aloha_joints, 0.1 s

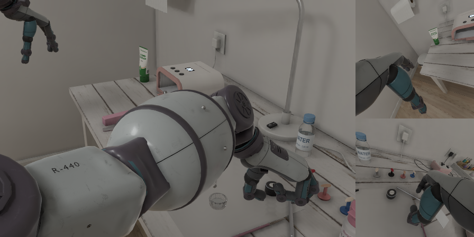R joints -12 67 36 93 36 -66 83, 485 -885 40, 14 0 -99, 16 -99 3, 28, tips 24 25 134, 25 91 135, 8 55 92. L joints 81 9 -43 95 16 -99 44, 818 -61 181, 0 0 -100, -100 0 0, 119, tips 21 13 152, 30 -130 154, 6 -130 154. Torso joints 408. Camera -145 -888 524, 85 30 -44, 33 -94 1
[1.406, 0.154, -0.755, 1.656, 0.282, -1.727, 0.771, 1.00, 0.021, 0.013, 0.152, 0.030, -0.130, 0.154, 0.006, -0.130, 0.154, -0.213, 1.177, 0.627, 1.622, 0.626, -1.155, 1.448, 0.23, 0.024, 0.025, 0.134, 0.025, 0.091, 0.135, 0.008, 0.055, 0.092, 0.408]

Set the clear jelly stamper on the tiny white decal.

[1.407, 0.154, -0.755, 1.656, 0.282, -1.729, 0.770, 1.00, 0.021, 0.013, 0.152, 0.030, -0.130, 0.154, 0.006, -0.130, 0.154, -0.206, 1.161, 0.649, 1.559, 0.658, -1.120, 1.436, 0.23, 0.024, 0.025, 0.134, 0.025, 0.091, 0.135, 0.008, 0.054, 0.092, 0.408]
